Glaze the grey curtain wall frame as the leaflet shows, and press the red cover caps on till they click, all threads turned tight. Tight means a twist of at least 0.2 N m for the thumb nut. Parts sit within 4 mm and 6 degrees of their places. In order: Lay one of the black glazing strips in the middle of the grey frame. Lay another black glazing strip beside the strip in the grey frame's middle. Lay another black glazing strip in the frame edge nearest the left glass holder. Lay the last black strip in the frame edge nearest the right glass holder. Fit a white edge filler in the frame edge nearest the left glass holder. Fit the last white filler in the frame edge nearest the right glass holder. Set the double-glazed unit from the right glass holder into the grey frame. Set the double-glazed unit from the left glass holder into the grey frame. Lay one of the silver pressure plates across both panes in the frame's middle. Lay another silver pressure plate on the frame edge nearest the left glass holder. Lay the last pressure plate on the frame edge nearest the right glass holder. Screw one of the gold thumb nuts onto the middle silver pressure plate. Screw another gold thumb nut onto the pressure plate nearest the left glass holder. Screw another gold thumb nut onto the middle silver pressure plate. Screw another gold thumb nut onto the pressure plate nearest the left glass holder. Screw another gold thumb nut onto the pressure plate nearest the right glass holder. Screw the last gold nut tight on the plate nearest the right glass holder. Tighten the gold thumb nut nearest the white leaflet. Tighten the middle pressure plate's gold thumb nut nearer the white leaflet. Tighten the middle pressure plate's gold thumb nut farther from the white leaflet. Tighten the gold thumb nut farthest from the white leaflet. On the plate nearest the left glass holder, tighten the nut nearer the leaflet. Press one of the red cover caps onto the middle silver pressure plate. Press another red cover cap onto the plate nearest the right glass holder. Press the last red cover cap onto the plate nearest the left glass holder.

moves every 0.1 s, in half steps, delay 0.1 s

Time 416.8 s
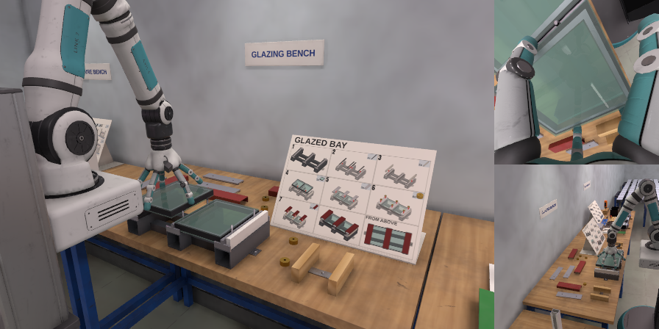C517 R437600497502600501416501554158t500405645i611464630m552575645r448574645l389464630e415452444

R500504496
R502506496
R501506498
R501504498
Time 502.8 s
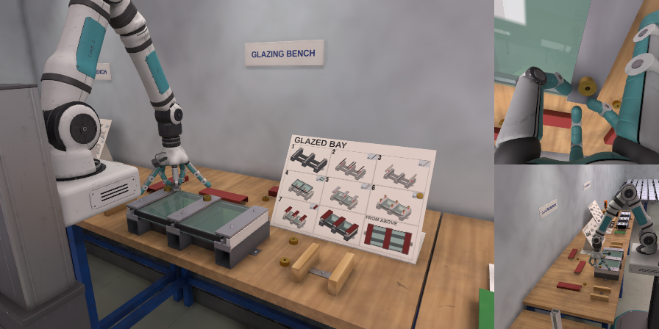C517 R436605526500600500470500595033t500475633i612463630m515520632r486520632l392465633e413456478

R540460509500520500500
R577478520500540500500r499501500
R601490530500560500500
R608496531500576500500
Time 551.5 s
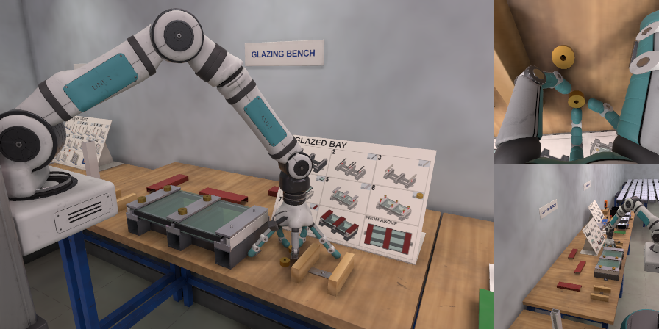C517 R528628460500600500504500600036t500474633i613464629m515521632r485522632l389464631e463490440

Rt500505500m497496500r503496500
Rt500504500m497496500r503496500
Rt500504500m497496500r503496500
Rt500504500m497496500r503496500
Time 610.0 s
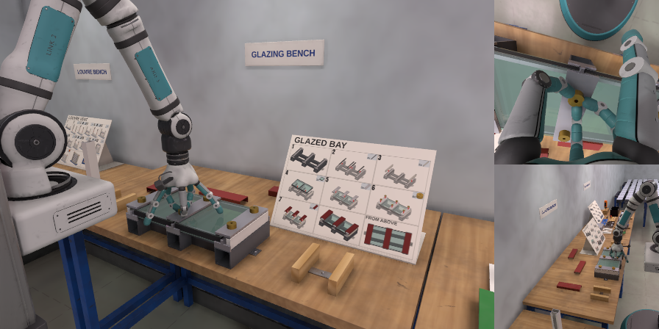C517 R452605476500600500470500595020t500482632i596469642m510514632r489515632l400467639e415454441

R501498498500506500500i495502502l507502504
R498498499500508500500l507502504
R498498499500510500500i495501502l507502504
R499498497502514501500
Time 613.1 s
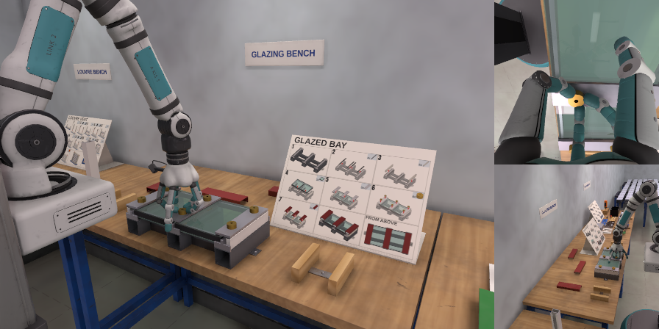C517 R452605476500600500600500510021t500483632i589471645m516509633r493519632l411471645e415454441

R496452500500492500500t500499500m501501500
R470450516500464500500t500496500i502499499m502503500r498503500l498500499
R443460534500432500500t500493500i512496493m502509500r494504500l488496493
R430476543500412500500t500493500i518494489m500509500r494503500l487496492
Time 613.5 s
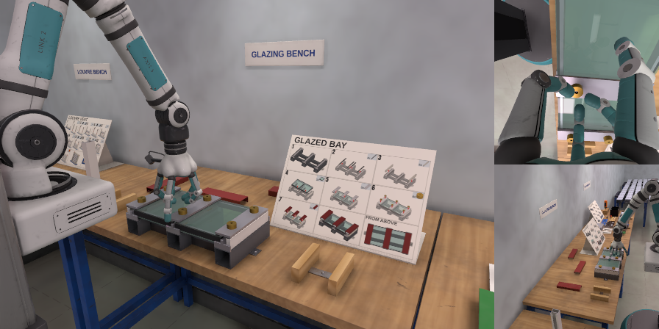C517 R449597477500600500598500521024t500481632i589471645m517511633r492519632l411471645e408451435

R431490544499406502500i518494488m499508500r495501500l487496492
R435498541499404502500i512496491m498504500l489496492
R438500541502404501500i508497493m499502500l491497494
R436500540502406501500r499499500l493498495
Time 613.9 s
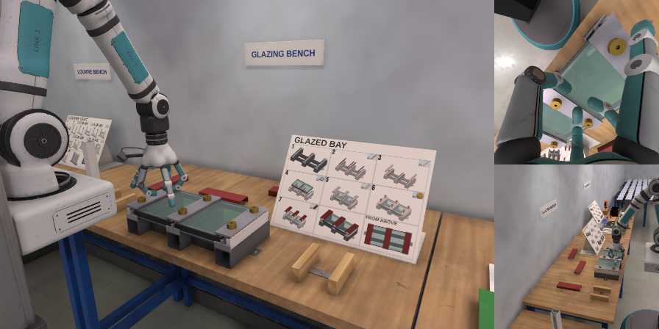C517 R434594487501600499563500577036t500474632i607465634m516520633r486522632l397466637e402450435

R436504540501406503500l494498495
R436518540499408502500i502500498
R442534536500416500500l497499497
R465546521502442501500
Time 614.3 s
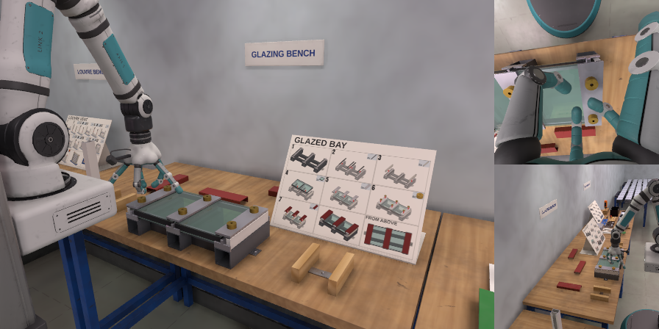C517 R420595496501600500499500600036t500474632i612463630m516520633r485521632l389464631e399450440

R488550505501470503500
R501532498
R502510496502498501500
hold
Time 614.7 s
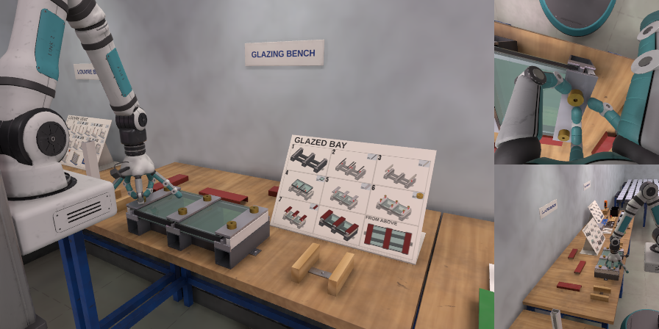C517 R416605499500600499470501595036t500474632i613464629m516521633r485521632l387463629e401454450

hold
hold
hold
R503500499
hold
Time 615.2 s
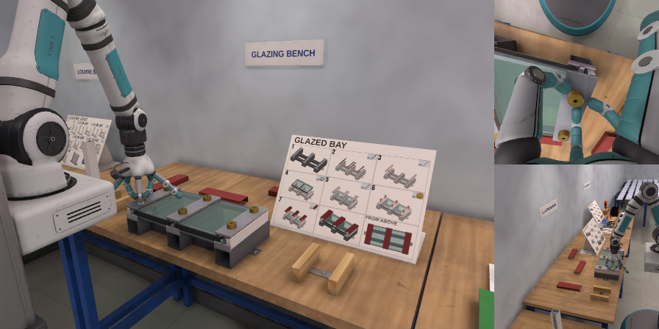C517 R416605498500600500470500595036t500474632i613464629m516521633r485521632l387463629e401454450

R504498497
hold
hold
hold
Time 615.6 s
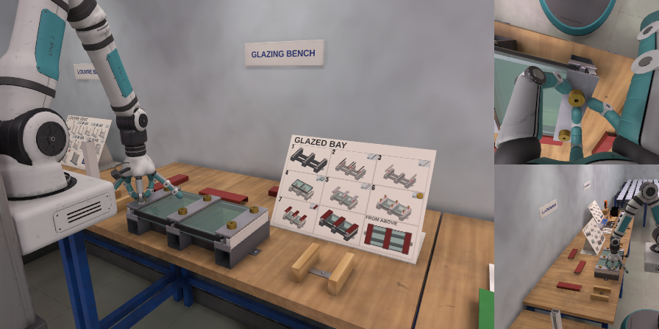C517 R416605498500600500470500595036t500474632i613464629m516521633r485521632l387463629e401454450

Rt500503500m497497499r502498500
Rt500505500m496496499r503496500
R499498497m496496500
Rt500504500m497496500r503496500
Rt500504500m497496500r503496500
Rt500504500m497496500r503496500
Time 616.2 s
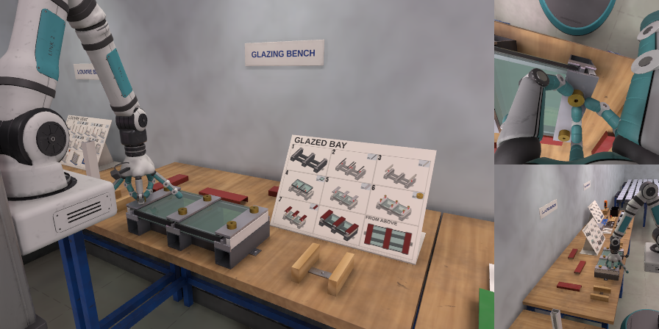C517 R416605498500600500470500595026t500479632i613464629m512517633r488517632l387463629e401454450

Rt500504500m497496500r499500500
Rt500503498i500500501m498498498r502497498l500500501
Rt500510491i497501503m494492492r506491492l504501503
R502500496500502500500t500514488i494502505m492489489r509488489l506502505
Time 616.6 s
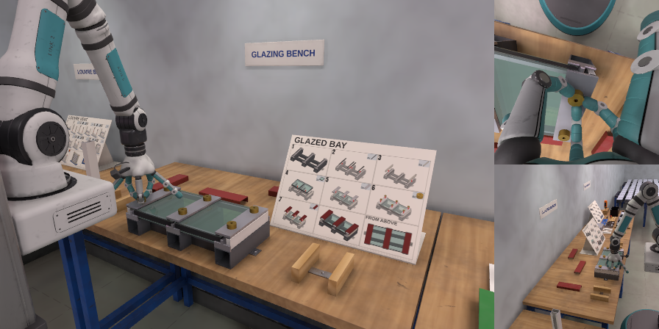C517 R416605498500600500470500595021t500482633i613464629m510514633r488516633l387463629e401454450

R502500496500506500500i494502505r509489490l508503507
R501498498500508500500t500513490i494502505m492489491r509488491l506502505
R501498498500512500500i494502505l504501503
R502498496500516500500i494502505
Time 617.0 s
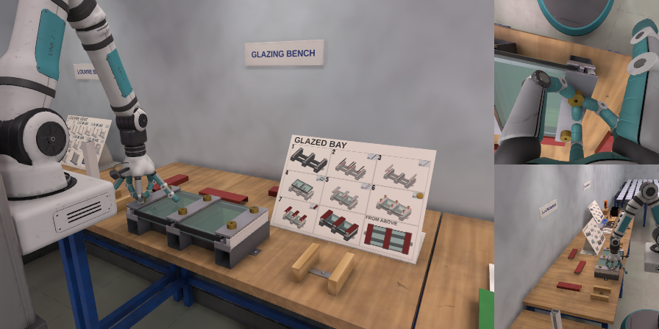C517 R416605499500600500475500597019t500482632i606466635m511513632r490515632l398467638e401454450

R502498496500518500500i494502504l502501501
R500498496500522500500t500514489i494502504m489489489
R500498496500526500500t500516487i493502504m488488487r508486488
R500498496500532500500t500518486i493502504m486487486r509485487
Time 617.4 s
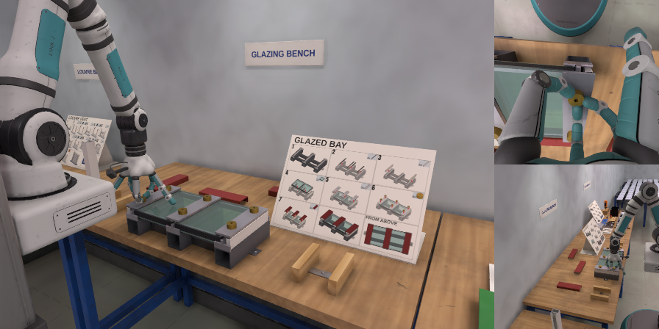C517 R416605499500600500489500599019t500482632i599468640m512513632r491515632l404469642e401454450

R500498496500540500500t500518485i493502504m486486485r509484486
R500498496500548500500i493502503
R500498496500554500500t500518484
R500498496500562500500
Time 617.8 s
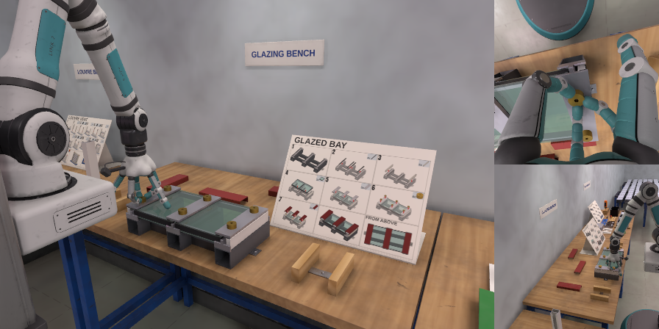C517 R416605499500600500519500598019t500483632i591471644m512513632r491515632l405469643e401454450

R500498496500568500500
R499498497500570500500
R499498497500570500500m484486484r508483486
R499500497500570500500
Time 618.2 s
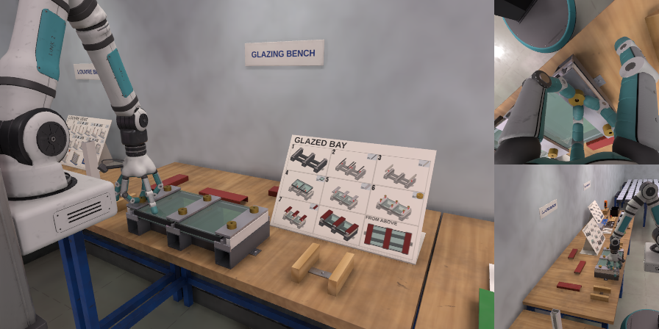C517 R416605498500600500562500578019t500483632i589471645m514513633r492516632l405469643e401454450

R498500499500568500500
R498500499500564500500m480487483r505483487
R498500499500558500500
R498500499500554500500
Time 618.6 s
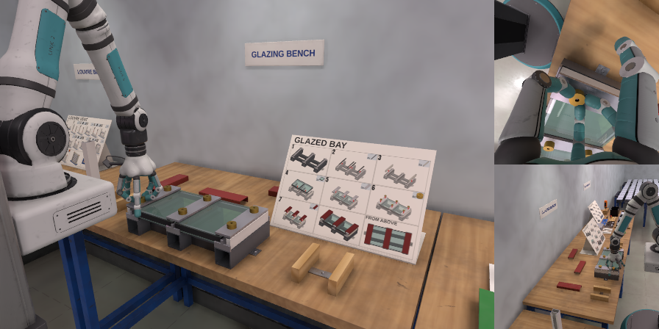C517 R416605498500600500591500542021t500482632i589471645m516511633r495517632l405469643e401454450

R501500498500546500500t501518484m478490483r503479486
R500500496500538500500
R501500494500526500500t501518484m478493483
Rt501518484r503477485
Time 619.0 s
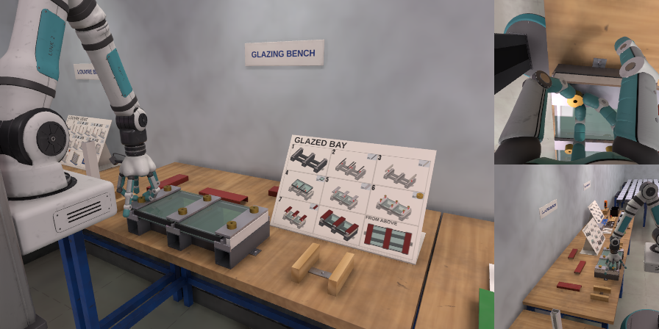C517 R416605499501600500599499513019t500483632i589471645m515508632r495519632l405469643e401454450

R502500492499504502500
Rt501517485m477495484r502476485
Rt501517485r501476485
Rt501509493m490495492r502487493l498499498
R500498491t500501500m501500500r501500500l499500500
R500496491t500499500r500501500
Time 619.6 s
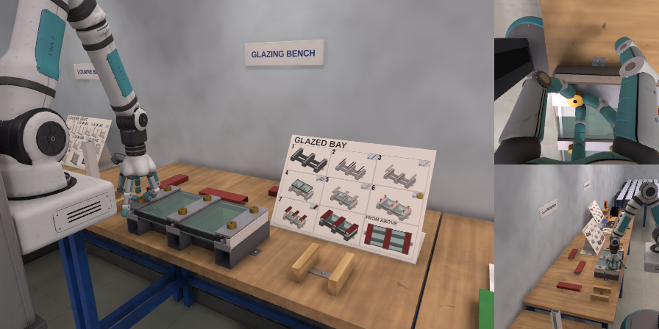C517 R416605499500600500600500510019t500483632i589471645m515508632r495519632l405469643e401454450

Rm500501500r499501500
R502484496t500499499m499502499r498501500
R504464500500498500500t500499499i502499499m499503499r498501500
R512458512500478500500t500495500i506498497m501507499r495503500l496498497
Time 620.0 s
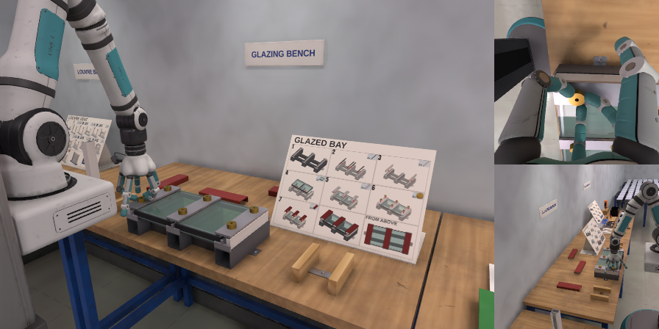C517 R416604498500600500600500509023t500482632i589471645m517509633r495520632l405469643e401453448

R523472531500444500500t500493500i512496494m502510500r492503500l490496493
R530488544500418500500t500494501i517495490m500509501r493501501l488496491
R530496544500408500500m499507501r494500501l488496491
R527498540500406500500i512496491m498504501l492497493
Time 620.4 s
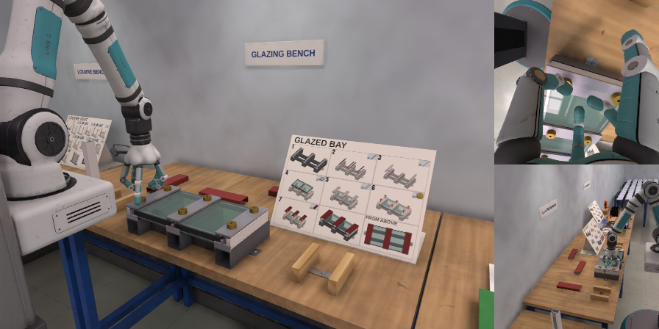C517 R420597504500600500590500544033t500476632i600468639m517517632r488522632l397466638e401453447

R525498535500406500500t500499500l493498494
R525498535502406501500i505498495r499500500
R525500535502406501500
R524504537500408500500
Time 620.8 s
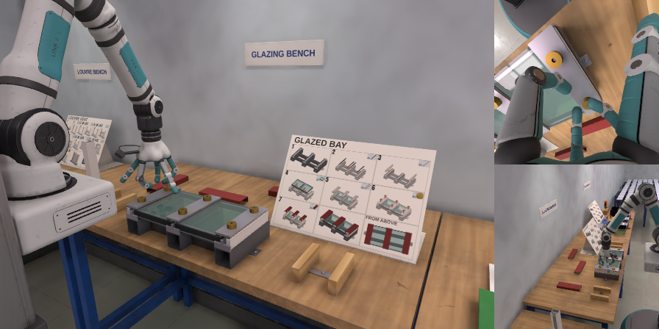C517 R425597513500600500541500591036t500474633i611464631m515521633r485522633l388464630e404456453

R526510537500410500500i504499496
R521520530501428498500i504499496
R512536512501454498500i504499496
R504534500502478501500i504499496
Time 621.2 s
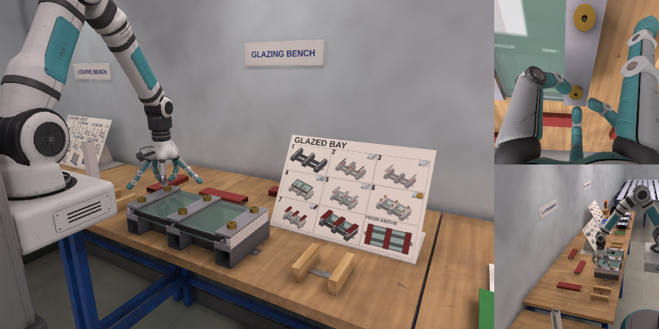C517 R430600521500600499480501598036t500474632i610464632m515521633r485522633l388464630e407460460

R502518496502492501500i504499496
Ri504499496
hold
hold
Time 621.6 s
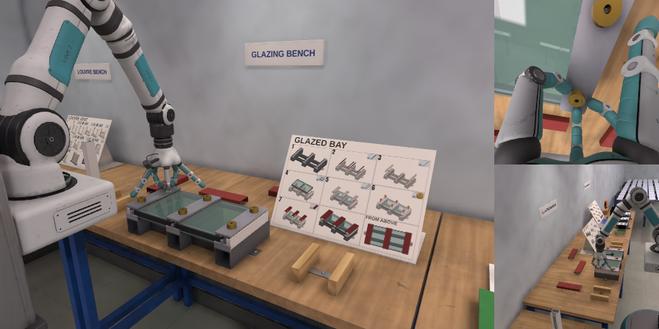C517 R431605522500600500470500595036t500474632i610465632m515521633r485522633l388464630e408462463

hold
Rt500502500m499498500r501498500
Rt500505500m497496500r503495500
R499498497
Rt500504500m497496500r503496500
Rt500504500m497496500r503495500
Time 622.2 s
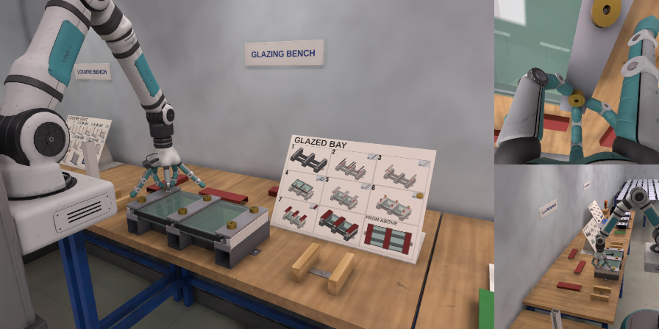C517 R431605522500600500470500595029t500478632i610465632m513518633r487518633l388464630e408462463

Rt500504500m497496500r503496500
Rt500504500m497496499r503495499
Rt500499500m496495499r500500499
R502498496500502500500t500507495i502499498m496494495r505493495l501500500
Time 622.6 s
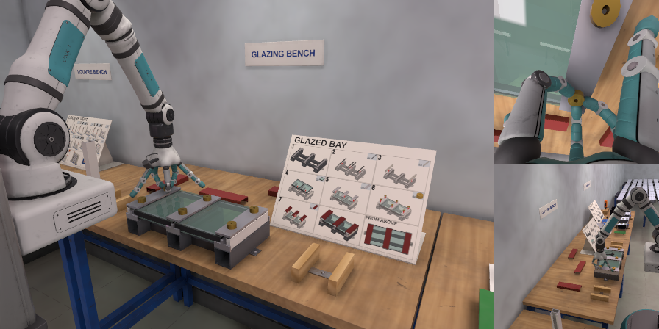C517 R431605522500600500470500595021t500481633i610465632m511514633r489515634l388464630e408462463

Rt500514488i499500501m492489489r509488488l503501503
R502498496500504500500t500519485i496501503m490486486r511484486l506502505
R500498496500506500500t500519484i494502505m489485484r512484484l506502505
R500498496500510500500t500517486i494502505m489486486r511485486l506502505
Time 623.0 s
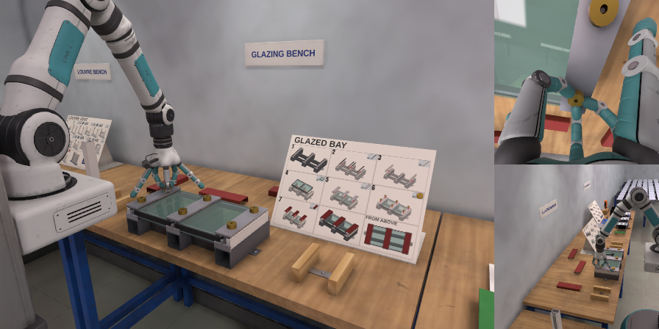C517 R431605522500600500472500596019t500482632i607465635m510514633r490514633l391465633e408462463

R502498496500514500500t500515488i494502505m490487488r510486488l506502505
R502498496500518500500t500516487m490487487r510486487l506502504
R500498496500520500500t500517485m489486485r511485485l506502504
R500498496500524500500t500518485m488485485r512484485
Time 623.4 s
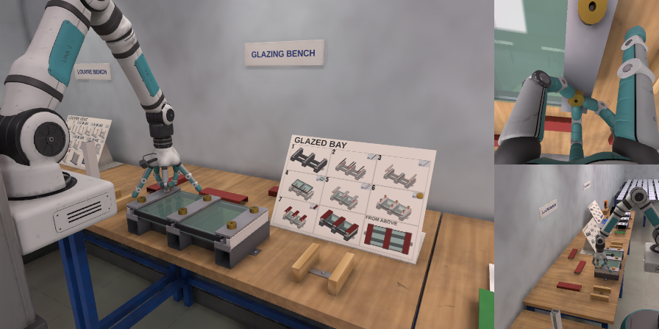C517 R431605522500600500483500598019t500482632i601467639m510514633r490514633l399467639e408462463

R500498496500530500500l506502504
R500498496500536500500l506502504
R500498496500542500500
R500498496500550500500
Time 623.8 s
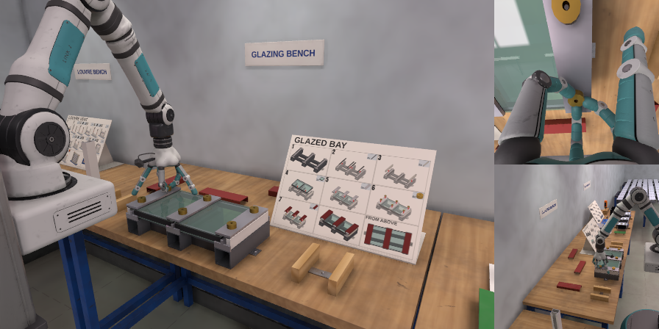C517 R431605522500600500506500600019t500483632i600468640m510514633r490515633l405469643e408462463

R500498496500558500500
R500498496500564500500
R500498496500568500500
R499498497500572500500
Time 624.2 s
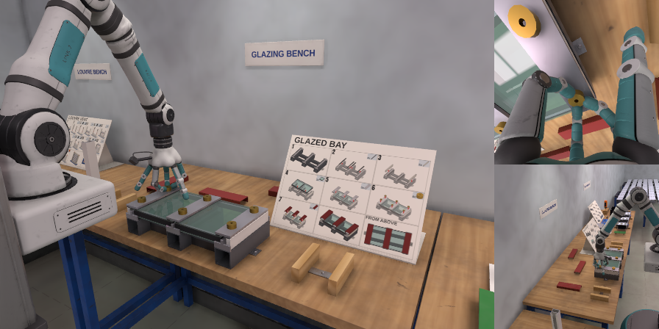C517 R431605522500600500547500588019t500483632i600468640m512514633r491515633l407470644e408462463

R499498497500572500500t500518484m486485483r509483485l500500499
R499498497500568500500
R499498497500564500500
R498498499500560500500m483486483r506482485l503501501
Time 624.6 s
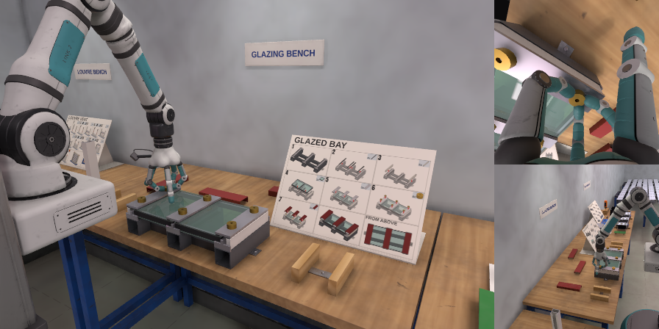C517 R431605521500600500583500556020t500482632i600468640m515513633r494516633l407470643e408462463

R498498499500556500500
R498498499500552500500m480488483r504480486l504501502
R499498497500544500500m480489483r503479485
R500498496500532500500
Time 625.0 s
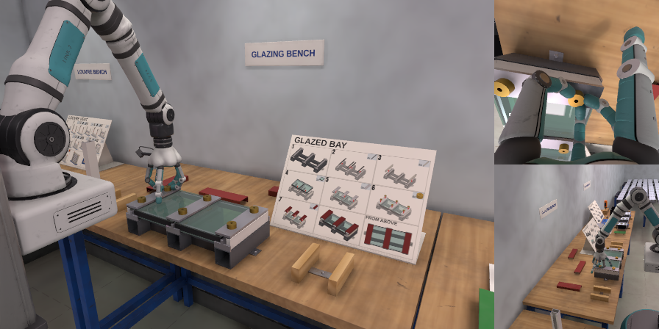C517 R431605522500600499598500521020t500483632i600468640m515510632r495518633l410471645e408462463

R500498496500518500500m481491484r502477484
R499498493502508501500
hold
R499498493t501518484m481492485r501476484
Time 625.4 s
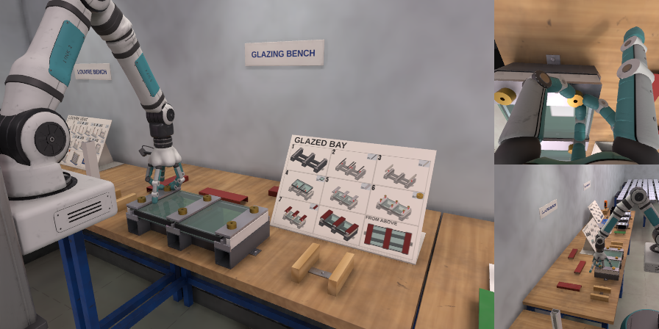C517 R431605522500600500600500510019t500483632i600468640m513510632r495518633l411471645e408462463

R501498498500500500500
hold
R500498496t501518484m482492486r500475484
hold
R501498498500500500500
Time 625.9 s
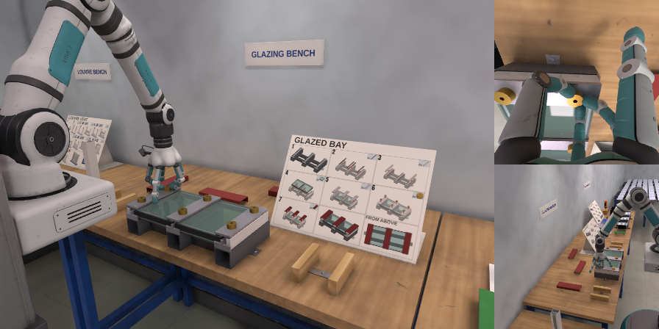C517 R431605522501600500599499511018t500483632i600468640m512511632r495518633l411471645e408462463

Rt501518484m483492486r500475483
Rt501519483
Rt501519483r499474482
Rt501518484m486491487r501475483
Rt501509493m493495495r501487493
Rt500499500m500499500r501500500
Rm500501500r500501500
Rt500499500m500501500r499501500
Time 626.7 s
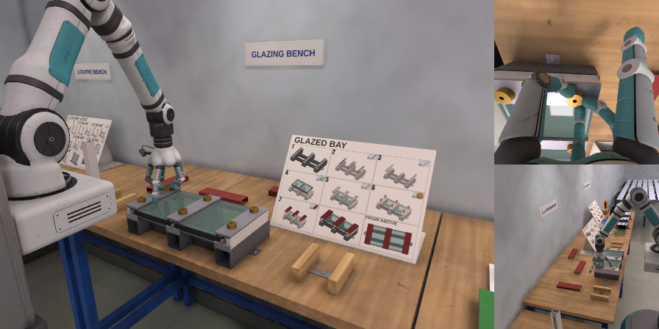C517 R431605522501600500599499511019t500481633i600468640m511511632r495518633l411471645e408462463

Rt500499500m500502500r498501500
Rt500498500m501502500r498501500
Rt500495500i502499499m503506500r495504500l497499499
Rt500494500i507498495m503507500r494503500l488496493
Rt500496500i506498495r494501500l487496492
Rt500499500i504498496l484495489
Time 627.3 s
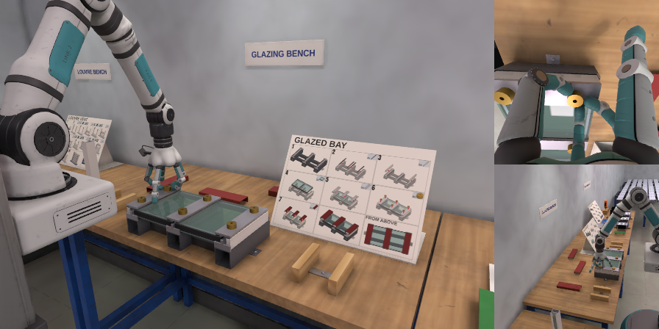C517 R431605522501600500599499511029t500476633i602467639m514516632r490521633l408470644e408462463

Ri509497492r498499500l488496491
Ri508497493m500501500r499499499l491497494
Ri509497492l494498495
Ri507498494l496499496
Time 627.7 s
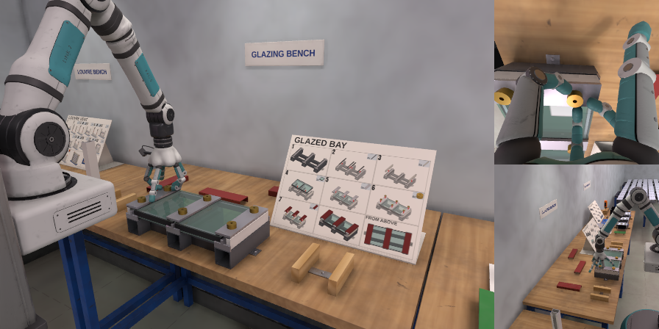C517 R431605522501600500599499511033t500475633i606465635m515520633r487520633l392465633e408462463

R500498496500498500500i504499496r499500500
R499498493500496500500i504499496
R499498493501488503500i503499497
R500498496501476503500i502499498l500500501
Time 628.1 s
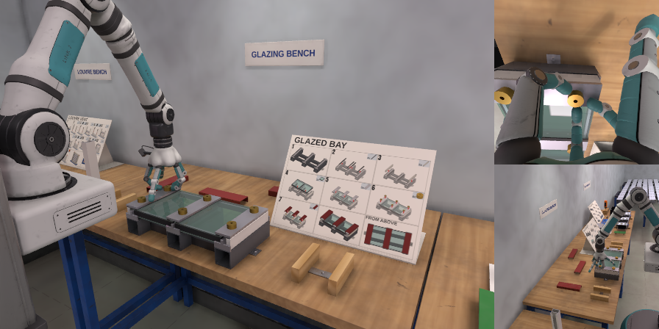C517 R431605522501600500599499512033t500475633i610464632m515520633r486520632l388464629e408462463

R502498496500460500500l499500500
R502498496500444500500i504499496
R499498497500432500500
R499498497500426500500
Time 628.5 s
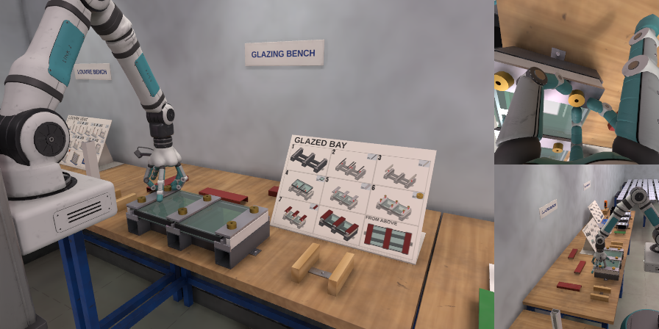C517 R431605522500600500592500539033t500475633i610464632m515520633r486520632l387464629e408462463

R501498498500432500500l499499499
R502498496500444500500
R502500496500464500500
R499500497500484500500
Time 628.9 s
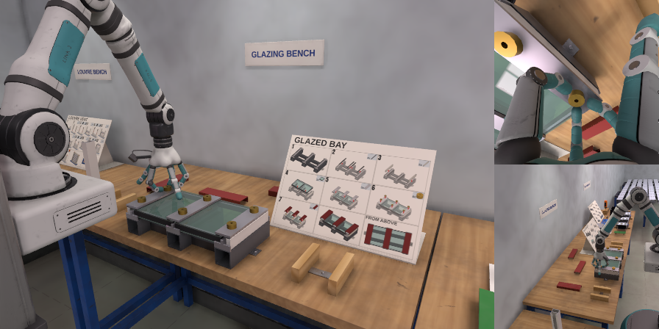C517 R431605522500600499563500578033t500475633i611464631m515520633r486520632l388464630e408462463

hold
hold
Ri502499498
Rt500504500m498497500r502497500
Rt500505500m497496500r503496500
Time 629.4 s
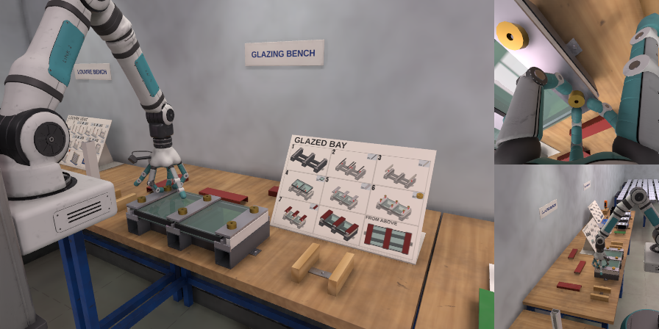C517 R431605522500600499557500582033t500475633i611464631m515520633r486520632l387463629e408462463

Rt500505500
Rt500505500m497496500r503496500
Rt500505500m497496500r500499500
Rt500505500m497496500r499500500
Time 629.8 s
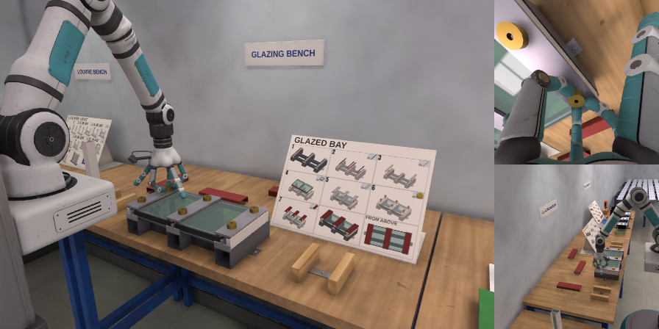C517 R431605522500600499557500582023t500482633i612464630m512516633r488516633l387463629e408462463

Rt500501499m499499499r501499499
Rt500508493i499500501m495494494r506492494l502501502
Rt500513488i496501504m492489489r510487489l505502505
Ri493502506l507503506
R501496498t500514489i493503506m492489490l507502506
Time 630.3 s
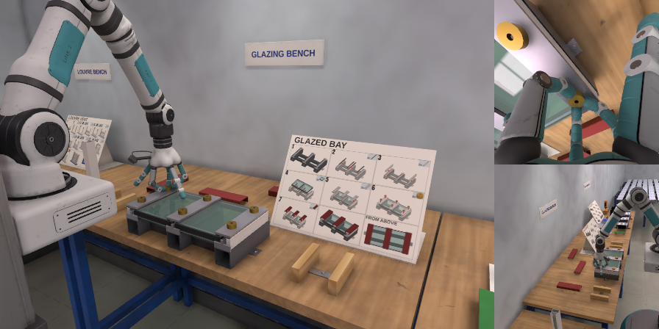C517 R431605522500600499557501582020t500483632i611464631m511515632r488516632l389464631e408462463

Rt500516487i494502505m491487489r510486489l506502505
Rt500517485i494502505m490486487r511485487l506502505
Rt500519484i495502504m489485486r512484486l506502505
Rr512484485l504501503
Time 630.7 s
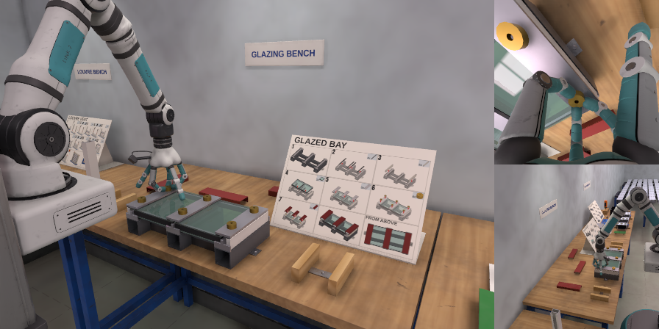C517 R431605522500600499557501582020t500483632i603466637m511514632r489515632l396466637e408462463

hold
Rt500519483
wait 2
R501496498502502501500
R501496498502506501500
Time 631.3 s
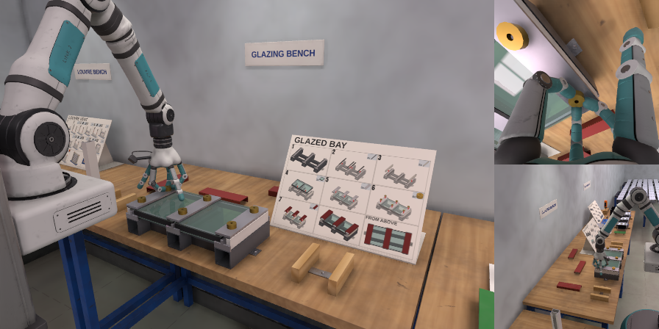C517 R431605522500600499557501582019t500484632i600468640m511514632r489516633l400467640e408462463

R501496498501508498500
R501496498501510498500
R501496498500514500500
R501496498500520500500m487485484
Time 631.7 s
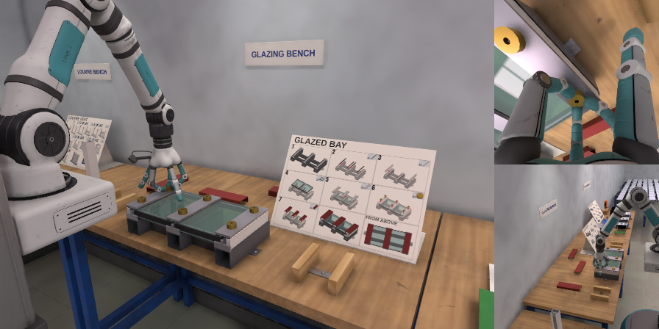C517 R431605522500600500563500578019t500484632i600468640m512514633r490516633l400467640e408462463

R501496498500528500500
R499496497500536500500
R501498498500542500500
R500498500500546500500m483487484r507483487
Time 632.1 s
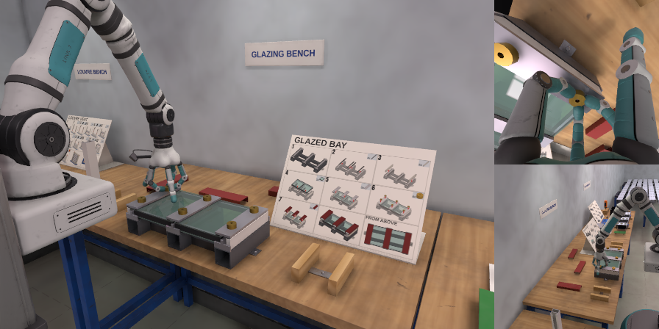C517 R431605521500600499578500563020t500483633i600468640m515513633r493516632l400467640e408462463

R500498500500550500500
R500498500500550500500m480488484r504482487
R500498500501548498500
R500498500501542498500m478490483r503480486
